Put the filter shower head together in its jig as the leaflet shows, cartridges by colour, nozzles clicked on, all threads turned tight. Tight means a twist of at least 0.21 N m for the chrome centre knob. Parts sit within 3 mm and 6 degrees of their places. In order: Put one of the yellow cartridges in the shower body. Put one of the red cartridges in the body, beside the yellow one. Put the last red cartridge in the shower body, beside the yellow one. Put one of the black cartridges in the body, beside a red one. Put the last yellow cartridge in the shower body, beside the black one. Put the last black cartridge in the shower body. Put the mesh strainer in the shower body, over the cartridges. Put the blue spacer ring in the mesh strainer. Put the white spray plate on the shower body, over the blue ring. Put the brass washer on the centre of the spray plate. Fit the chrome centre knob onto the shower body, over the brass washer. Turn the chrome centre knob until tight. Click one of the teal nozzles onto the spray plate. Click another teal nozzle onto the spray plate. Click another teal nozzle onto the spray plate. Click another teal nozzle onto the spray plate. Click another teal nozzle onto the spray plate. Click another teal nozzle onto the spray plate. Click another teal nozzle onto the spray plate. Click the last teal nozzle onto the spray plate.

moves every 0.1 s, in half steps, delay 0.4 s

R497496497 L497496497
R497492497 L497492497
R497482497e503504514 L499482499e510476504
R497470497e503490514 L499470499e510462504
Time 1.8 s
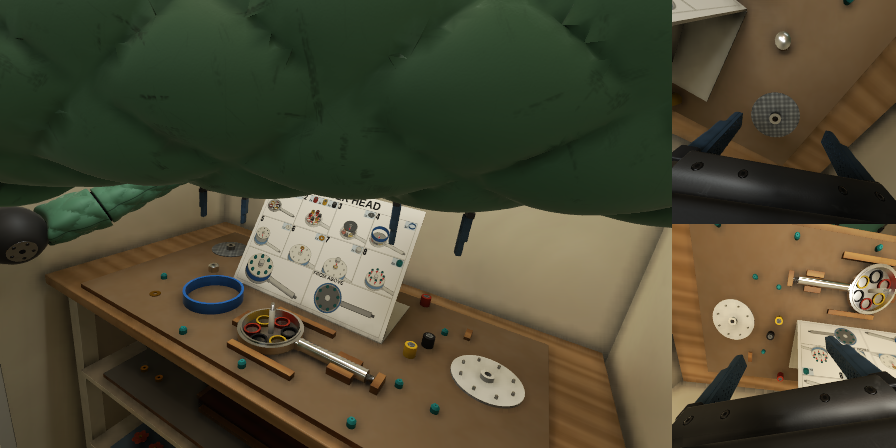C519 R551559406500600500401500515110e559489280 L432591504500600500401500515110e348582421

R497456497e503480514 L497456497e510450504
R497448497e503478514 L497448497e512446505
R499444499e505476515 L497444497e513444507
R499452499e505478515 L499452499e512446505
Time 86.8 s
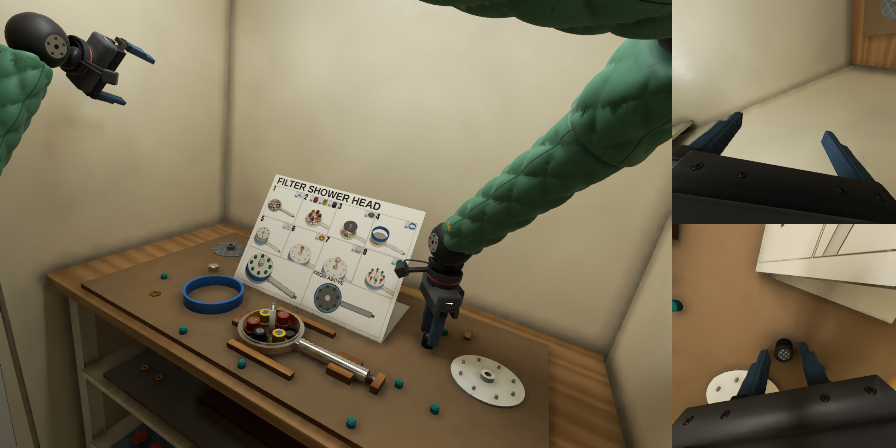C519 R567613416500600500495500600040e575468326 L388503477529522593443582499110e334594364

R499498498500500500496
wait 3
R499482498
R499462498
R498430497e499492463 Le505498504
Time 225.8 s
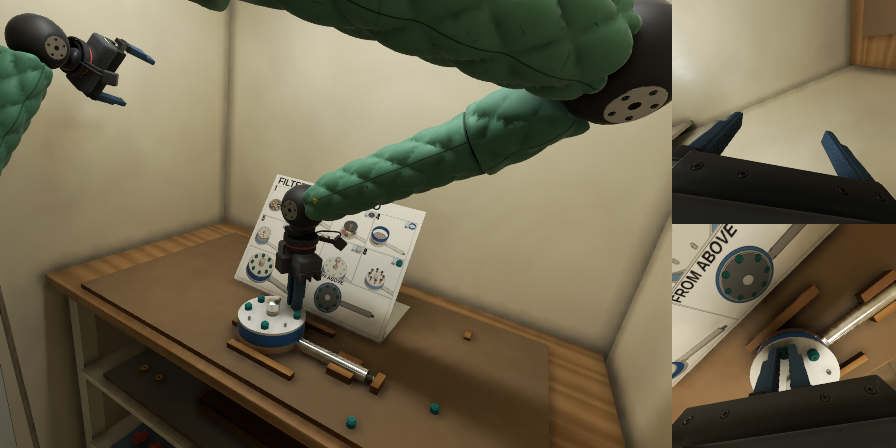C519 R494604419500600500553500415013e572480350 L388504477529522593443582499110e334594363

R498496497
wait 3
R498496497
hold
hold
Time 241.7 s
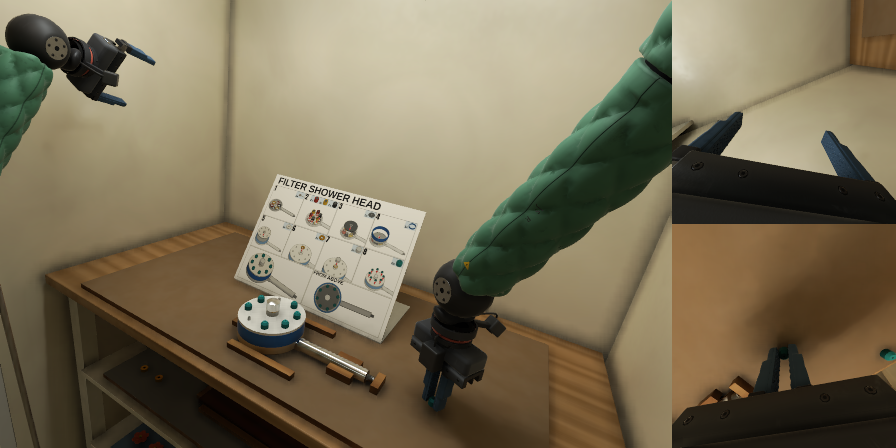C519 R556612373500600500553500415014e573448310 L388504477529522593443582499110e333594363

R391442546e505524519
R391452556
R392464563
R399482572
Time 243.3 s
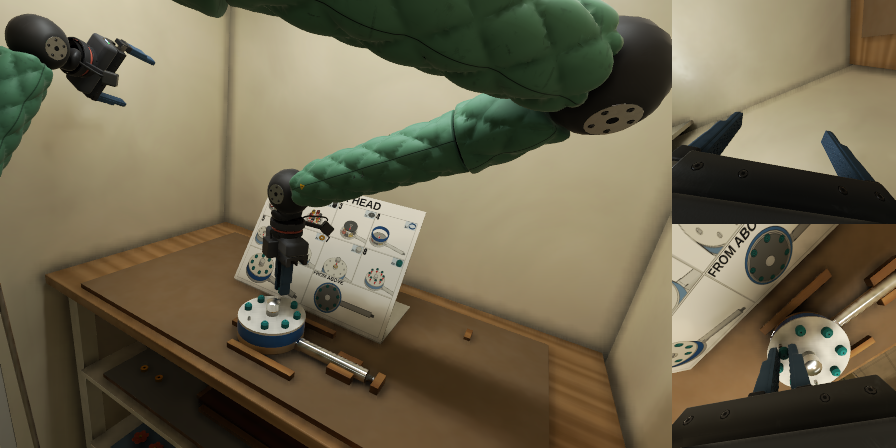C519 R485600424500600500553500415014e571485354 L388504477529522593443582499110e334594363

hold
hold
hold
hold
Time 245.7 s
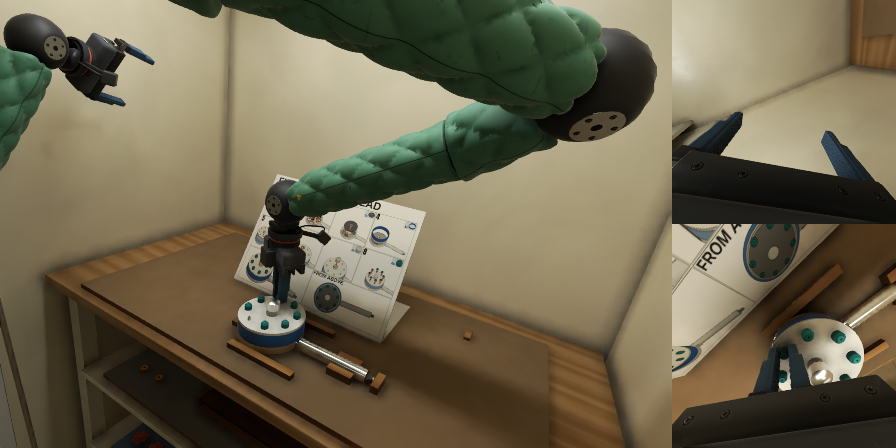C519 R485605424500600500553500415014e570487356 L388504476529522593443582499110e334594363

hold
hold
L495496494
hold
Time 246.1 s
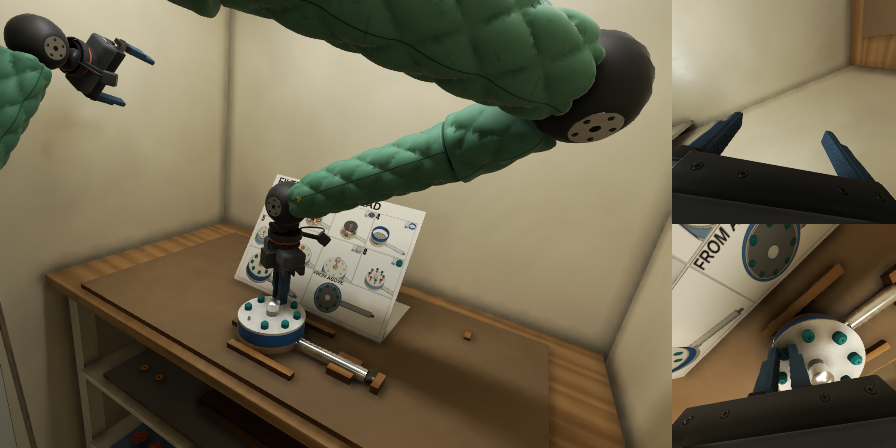C519 R486605424500600500553500415014e570487356 L388504477529522593443582499110e334594363

hold
R496496498
R496494498
R498492497
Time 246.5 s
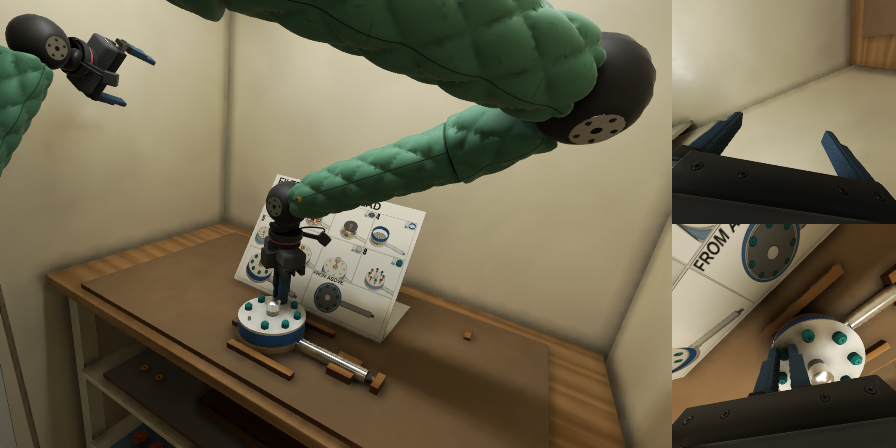C519 R486605424500600500553500415014e570487356 L388504477529522593443582499110e334594363

hold
hold
hold
R498496497500500500500
hold
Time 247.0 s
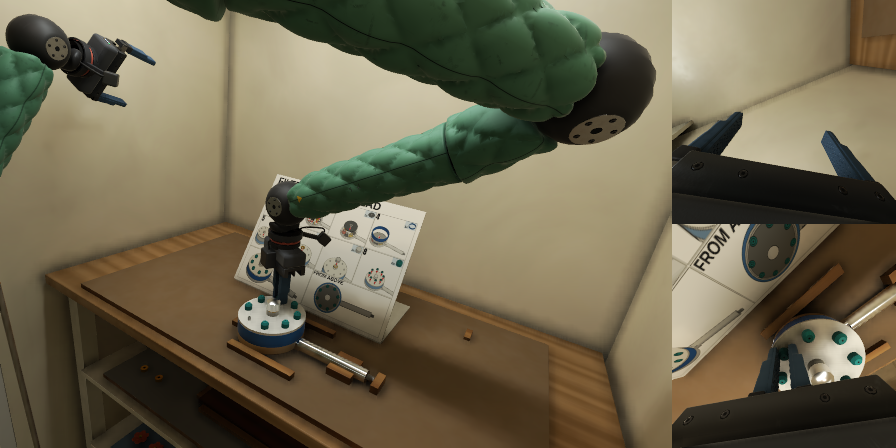C519 R486605424500600500553500415014e570487356 L388504477529522593443582499110e334594362

hold
hold
hold
hold
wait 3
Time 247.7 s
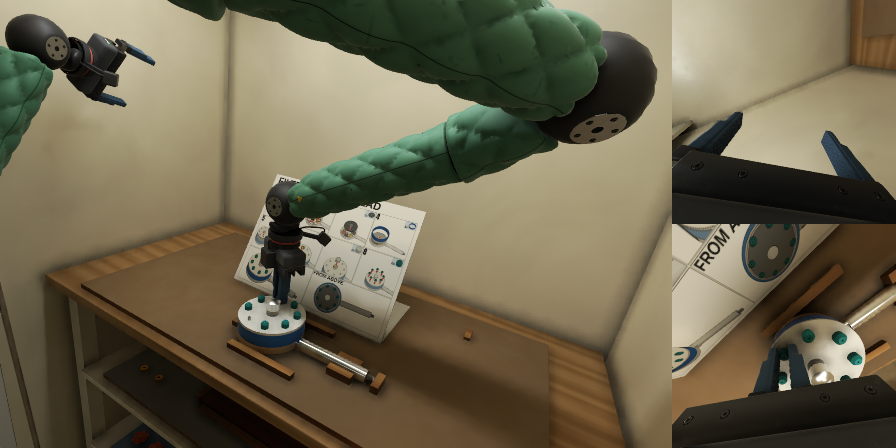C519 R486605424500600500553500415014e570487356 L388504477529522593443582499110e334594362

R499496498500500500510
R499496498500500500509
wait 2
R498490497
R501474494
R516462478500500500506
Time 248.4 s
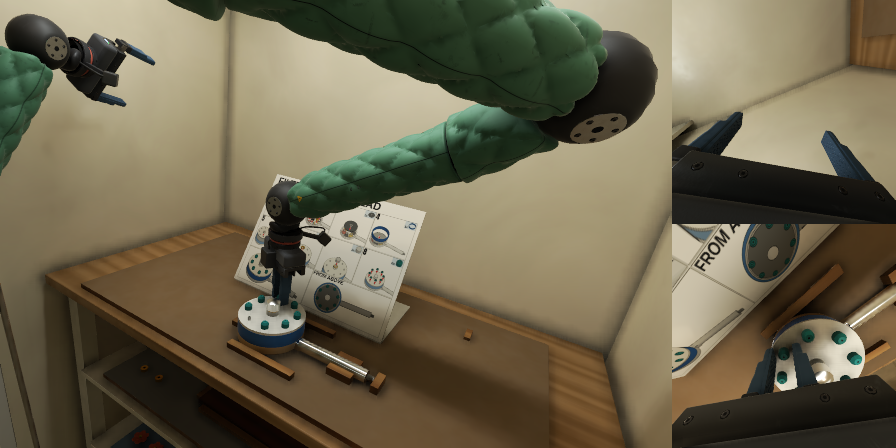C519 R486605424500600500553500415023e570486356 L388504477529522593443582499110e334594362

R541464451
R565476424
R580492411
R585502404
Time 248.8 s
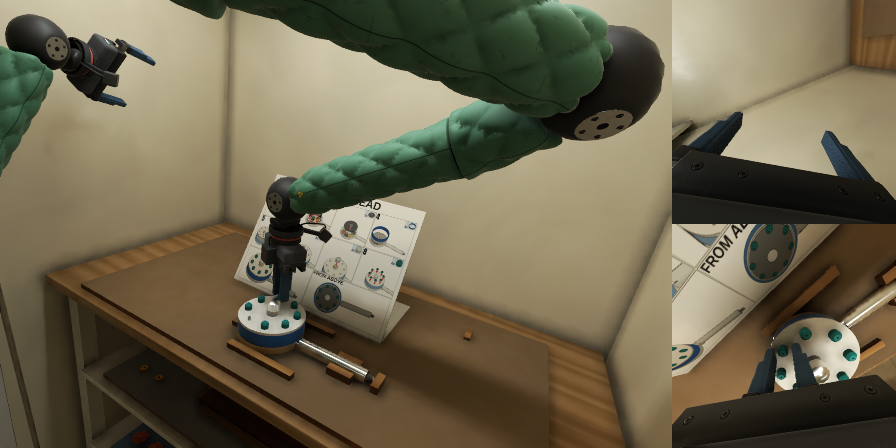C519 R487601423500600500553500415023e571484352 L388504477529522593443582499110e334594362

R585504404
R585504407
R588506405
R586504406e492436428
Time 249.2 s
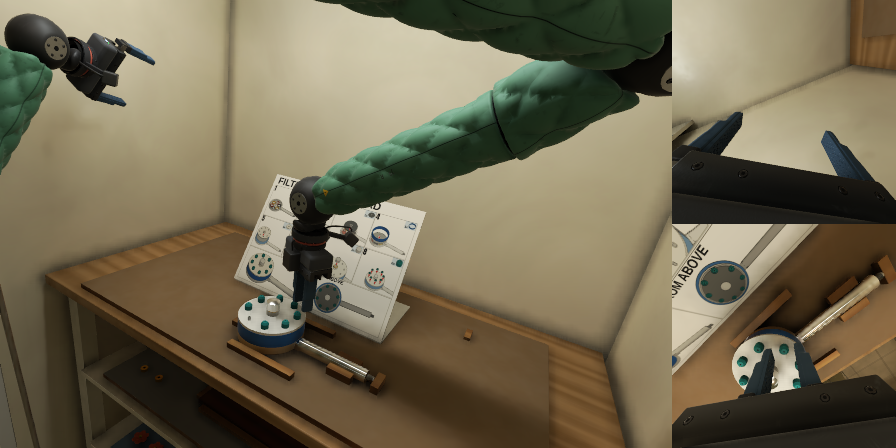C519 R503599405500600501553501415029e575469333 L388504476529521593443582499110e334594362

R588504402e489438430
R587504403e486444440
R586506401
R587504403
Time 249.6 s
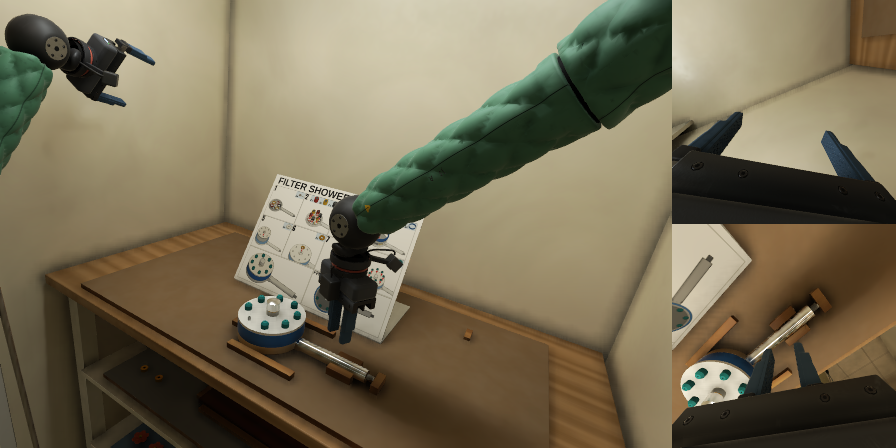C519 R522600386500600500553500415029e574454317 L388504477529522593443582499110e333594363

R587504403
R586504406
R587506403
R582504407
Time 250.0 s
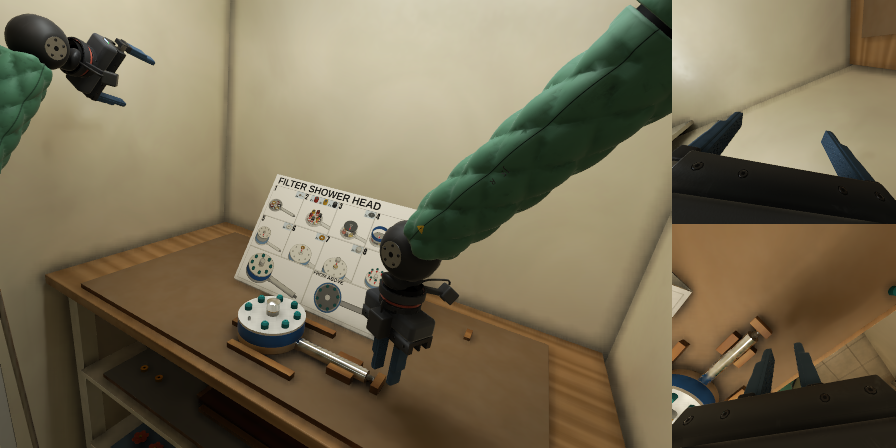C519 R540602365500600500553501415029e571441304 L388504476529522593443582499110e333594363

R574506415
R559516432
R541530451
R520534474
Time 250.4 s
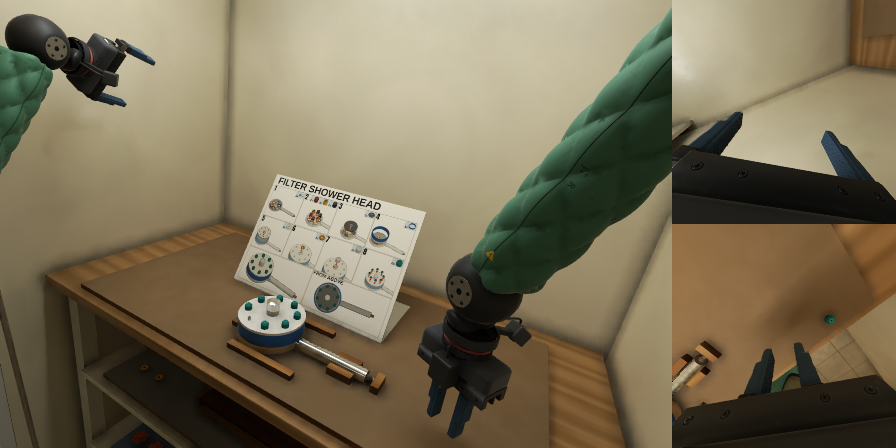C519 R559603346499600501553501415029e568431300 L388504477529522593443582499110e333594363

R507530487499500498500
R501516494
R498504497
R496498498
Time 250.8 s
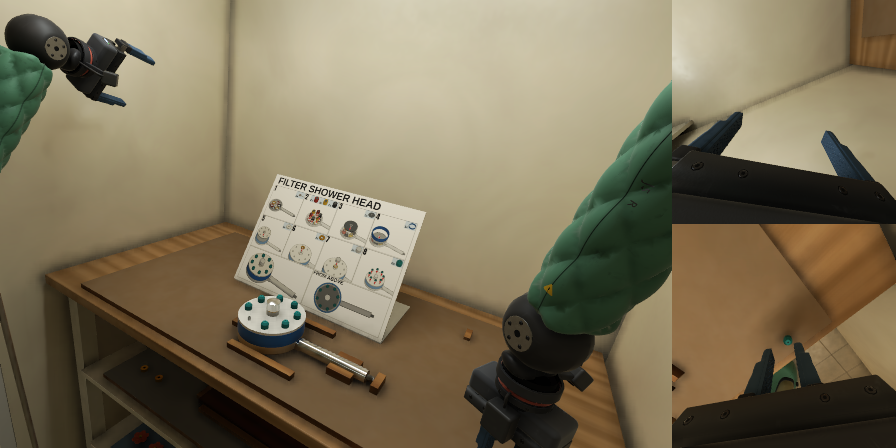C519 R569609335499600500553501415029e569432302 L388504477529522593443582499110e333594363

hold
hold
hold
R494506499
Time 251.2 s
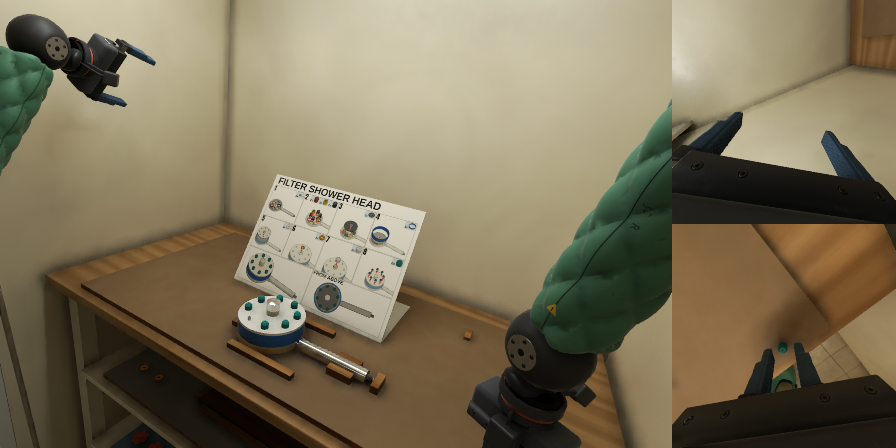C519 R569612335500600500553500415029e569434303 L388504477529522593443582499110e333594363

R492512499
R493518498
R495518496
R494516499
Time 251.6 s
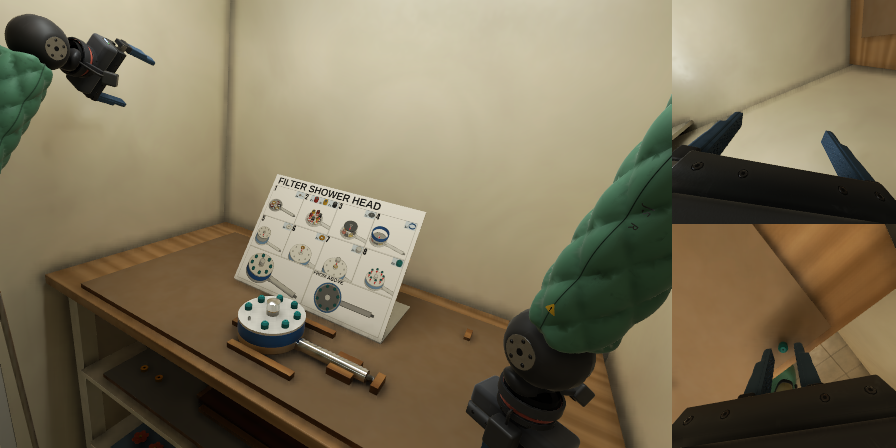C519 R569612335500600500553500415029e570435303 L388504477529522593443582499110e333594363

R496510498
R496504495
hold
R496498498
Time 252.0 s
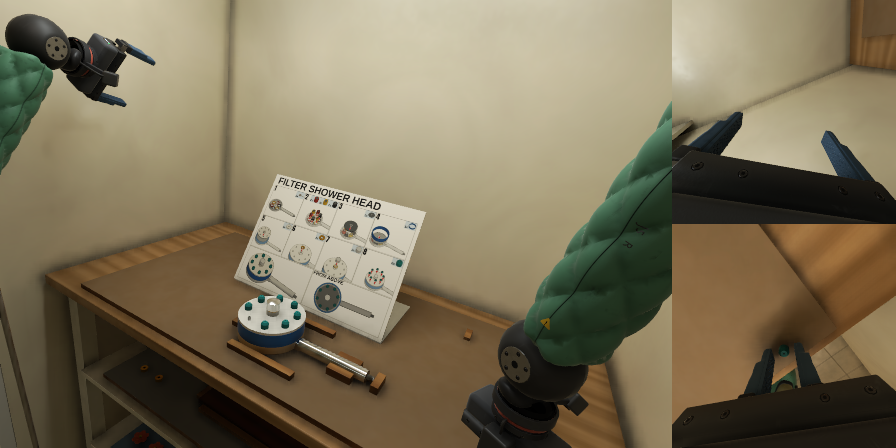C519 R568616335500600500553500415029e571439304 L388504477529522593443582499110e333594363

hold
R499498498500500500471
hold
hold
hold
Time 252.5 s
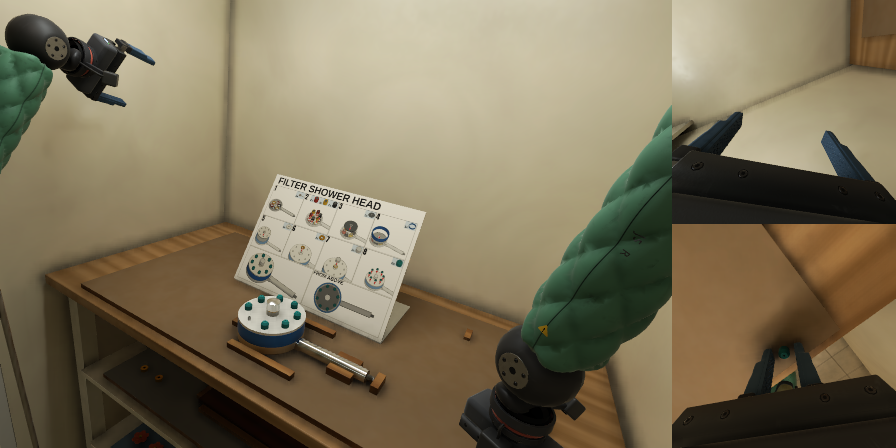C519 R568617335500600500553500415029e571440304 L388504477529522593443582499110e333594363

hold
hold
hold
hold
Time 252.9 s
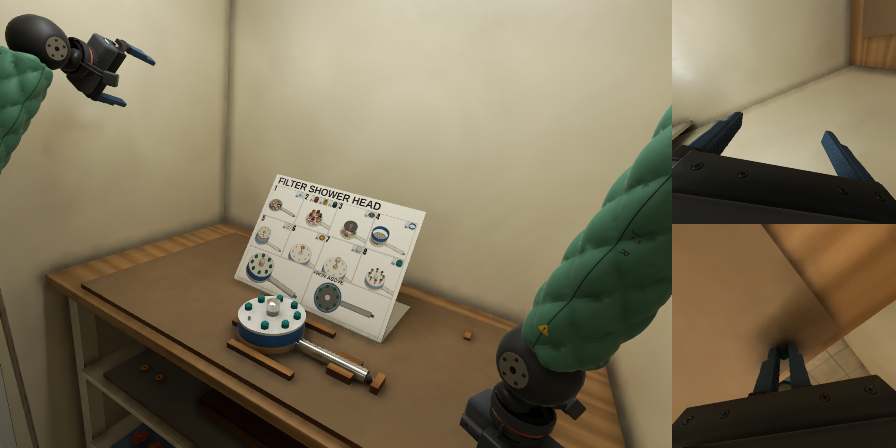C519 R568617335500600500553500415014e571440304 L388504477529522593443582499110e333594363

R496498498
R494496499
R488484501
R476472505
R443468521500498500500
R408470541500494500500
R389470553500494500500
R380470557500494500500
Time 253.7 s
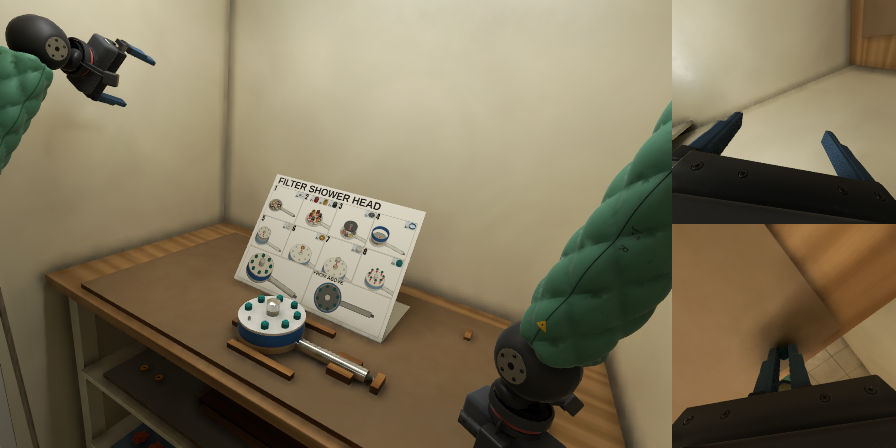C519 R567615336500600500553500415014e570437302 L388504477529522593443582499110e333594363

R379470555500494500500
R381470556501492502500
R381470561501492502500
R382474566500492500500
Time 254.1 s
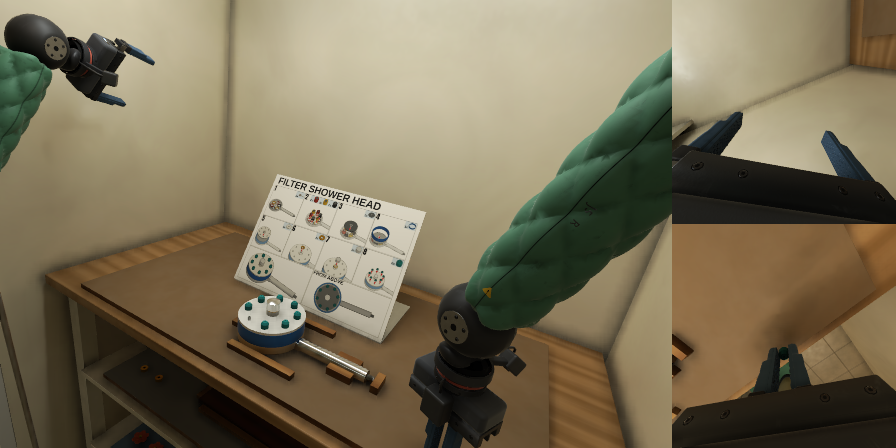C519 R545609346500600500556500417014e570440298 L388504477529522593443582499110e333594363

R388478571500494500500
R393482577500494500500
R396484588501494502500
R400488592500492500500
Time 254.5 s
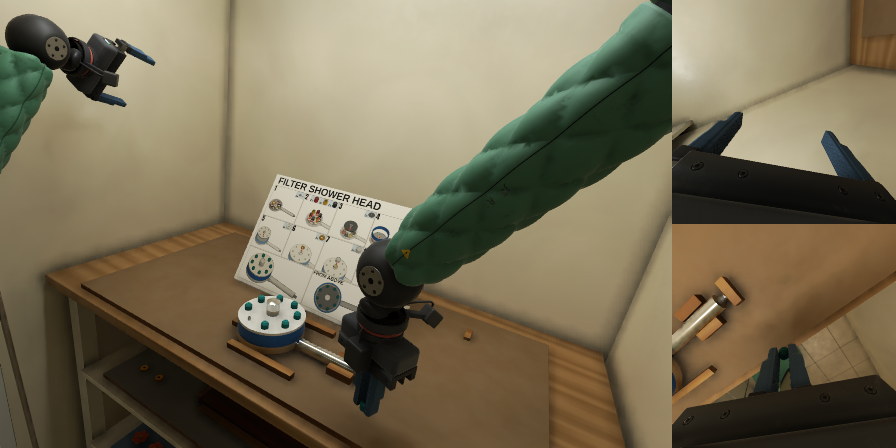C519 R521603360500600500561500421014e572448304 L388504477529522593443582499110e334594363

R402488596500492500500
R404488594500494500500
R409490588503494500500
R419492578503494500500
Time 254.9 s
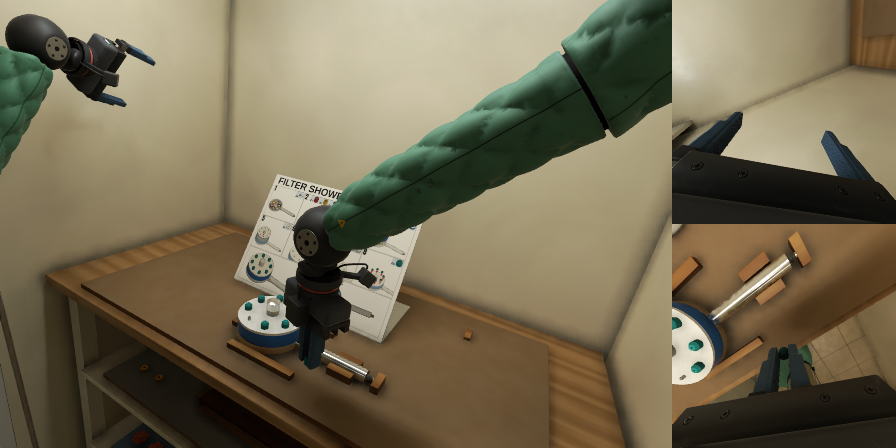C519 R499600378500600500564500423014e575462321 L388504477529522593443582499110e334594363

R432496562500496500500
R448504547500496500500e483540573
R470512526e488524550
R487514510
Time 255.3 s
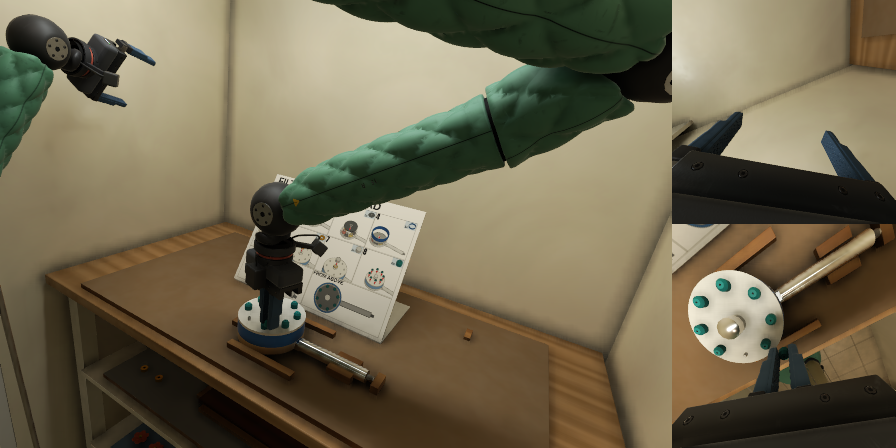C519 R481599397500600500568500427014e573478344 L388504477529522593443582499110e334594362

R496510498
hold
hold
hold
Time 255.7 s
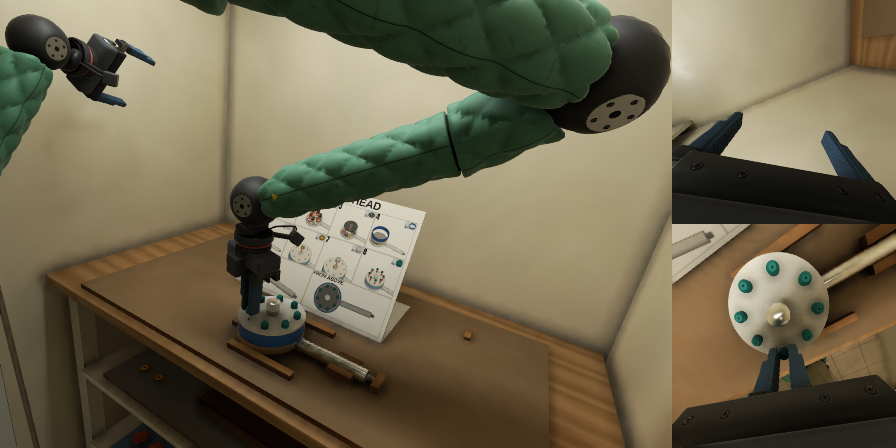C519 R473601404500600500569500428014e571484355 L388504477529522593443582499110e334594363

hold
hold
hold
R500500500
R500502500
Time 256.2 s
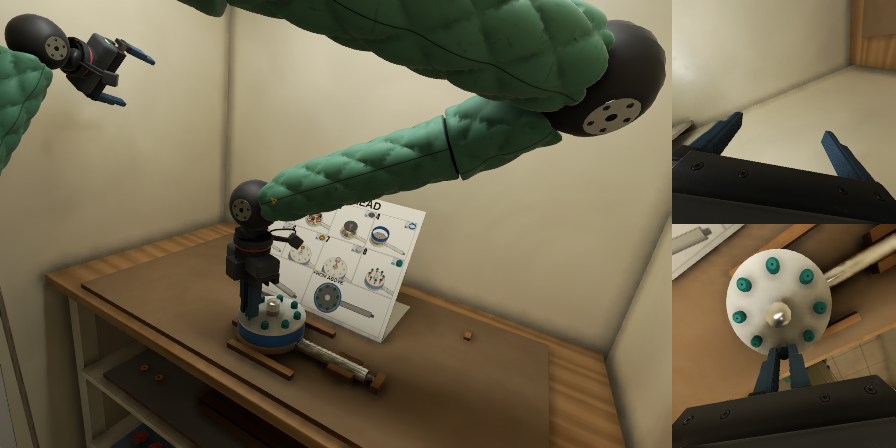C519 R473602404500600500569500428014e571484355 L388504477529522593443582499110e334594363

R500504500
R499506498
R498506497
R498506497
hold
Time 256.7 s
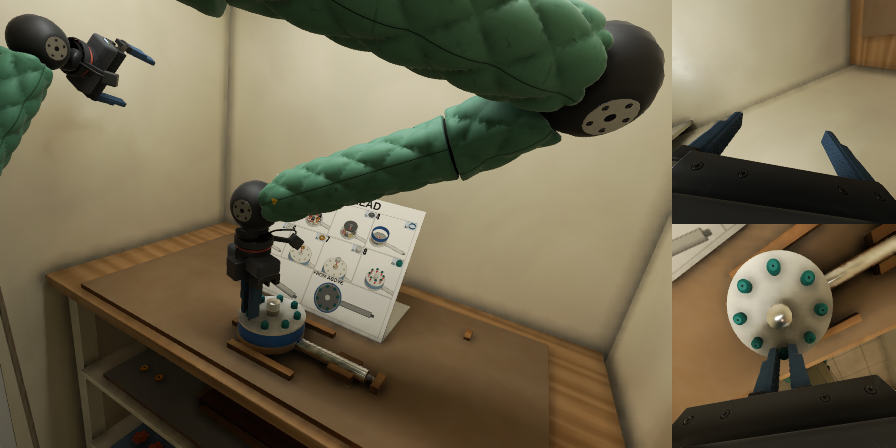C519 R474602404500600500569500428014e571485355 L388504477529522593443582499110e334594363

hold
R499504498
R499508498
R499512498
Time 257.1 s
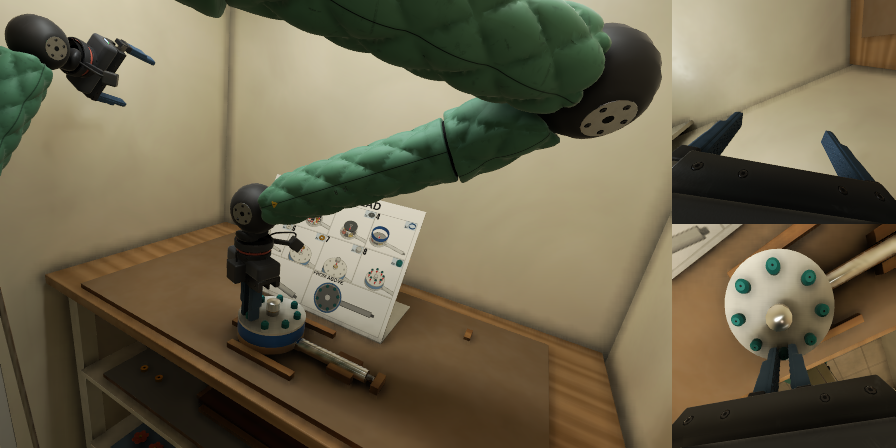C519 R474603404500600500569500428014e571485356 L388504477529522593443582499110e334594363

R499516498
R499520498
R499522498
R499522498
R499528498
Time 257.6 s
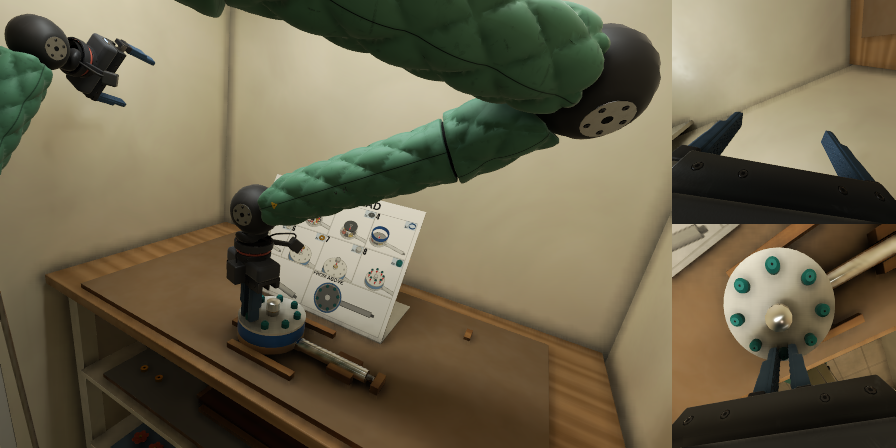C519 R474604404500600500569500428014e570485356 L388504476529522593443582499110e334594363

R499532498
R499498498
hold
hold
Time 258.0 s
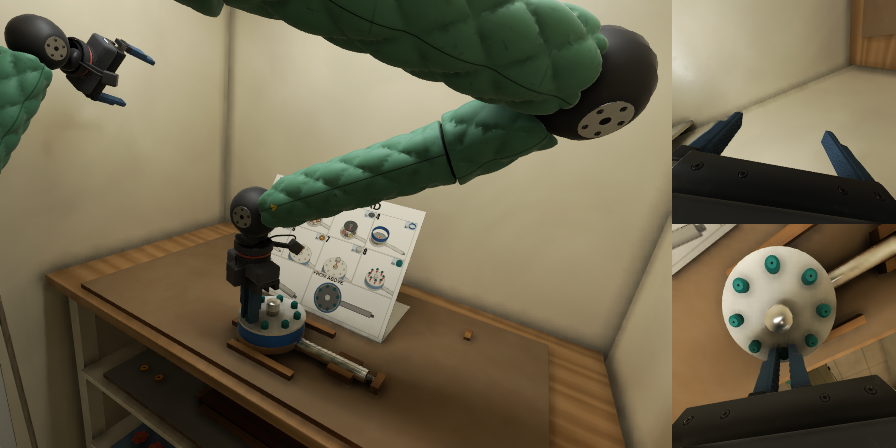C519 R474605404500600500569500428014e570486356 L388504476529522593443582499110e334594363

hold
hold
hold
hold
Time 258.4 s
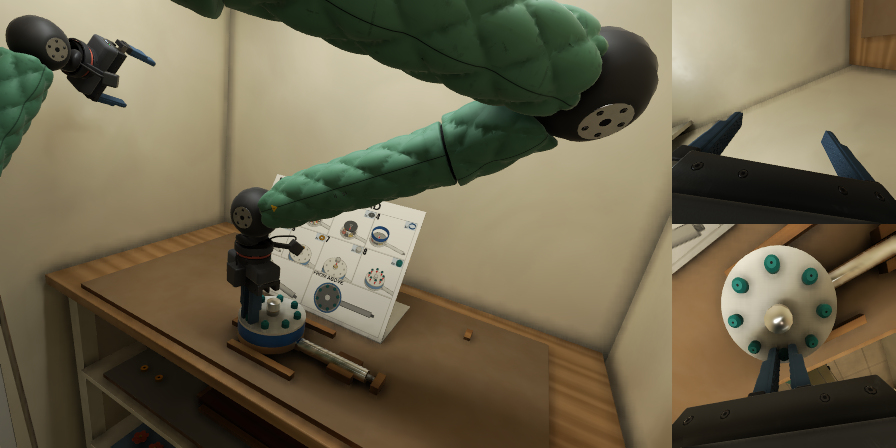C519 R474605404500600500569500428014e570486356 L388504477529522593442582499110e334594363

R497496500
R497494500
hold
R499492498
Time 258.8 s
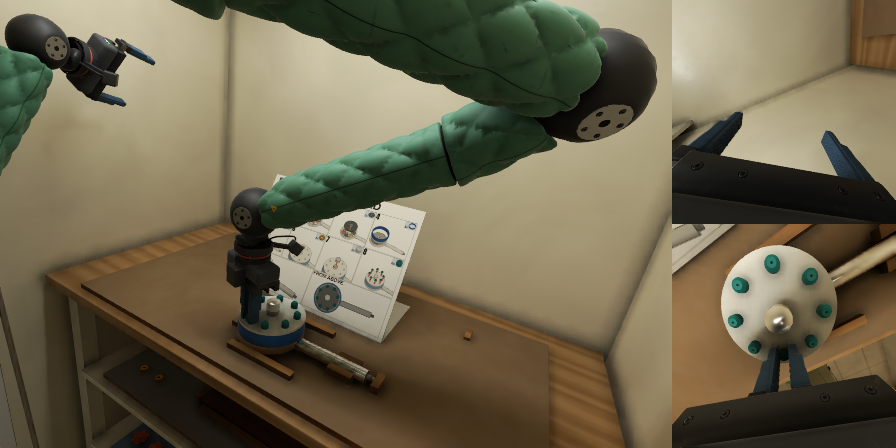C519 R474605404500600500569500428014e570486356 L388504477529522593443582499110e334594363

hold
hold
R498496497
R498496497500500500500
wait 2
R499496498500500500510 L498498497
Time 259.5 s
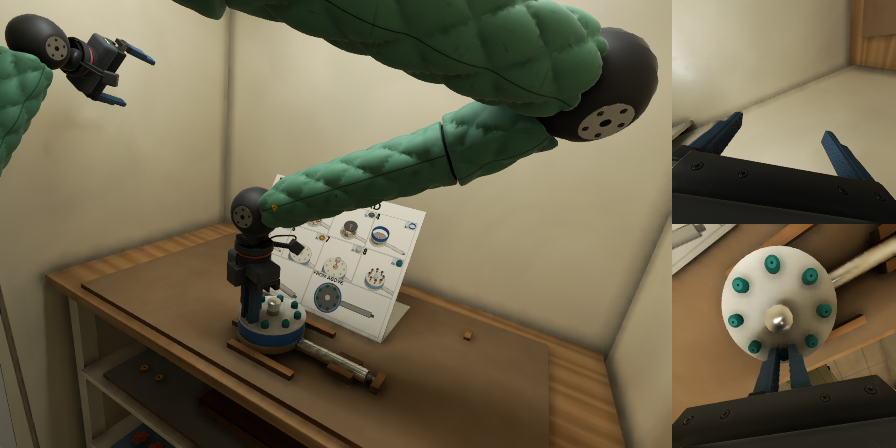C519 R474605404500600500569500428014e570486356 L388504477529522593443582499110e334594363

R499496498500500500509
hold
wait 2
R502486496
R508472494502500499537
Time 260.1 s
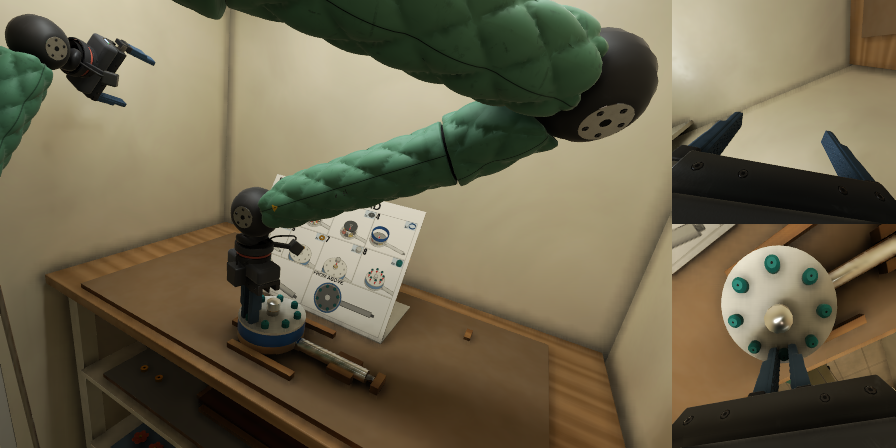C519 R474605404500600500569500428022e570486356 L388504477529522593443582499110e334594363

R532456486
R560446474500500500500
R586436467
R593434464
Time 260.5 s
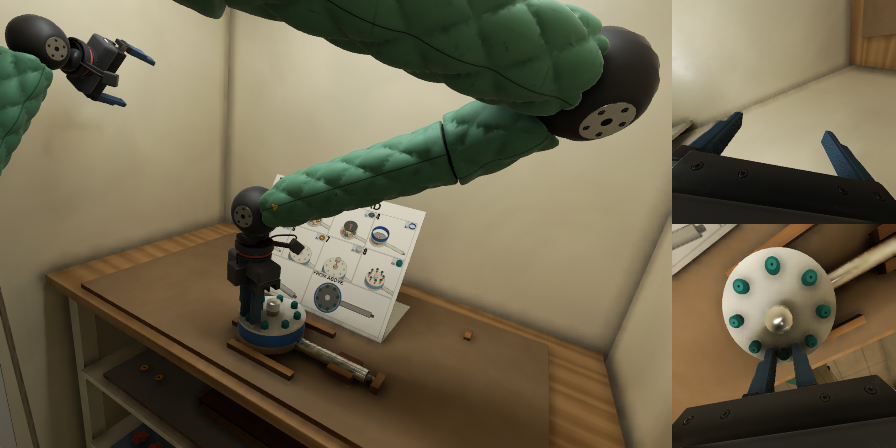C519 R474603404500600500569500428023e571484354 L388504477529522593443582499110e334594363

R592436465
R584440468
R566452474e495450411
R553462480
